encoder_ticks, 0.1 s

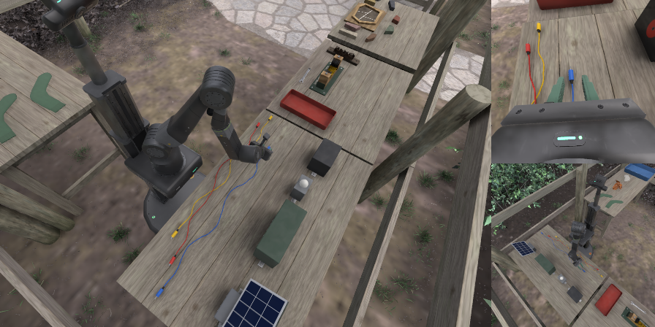R joints -28 45 116 -79 -41 25, 421 341 71, 2 74 -68, 100 -2 0, 34. Torso joints 482. Base. Camera 667 -315 1087, -24 44 -86, 83 56 5
1729,2563,3371,1153,1582,2327,34,482,0,0,2048

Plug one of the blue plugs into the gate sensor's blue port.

1718,2573,3368,1173,1584,2315,34,482,0,0,2048
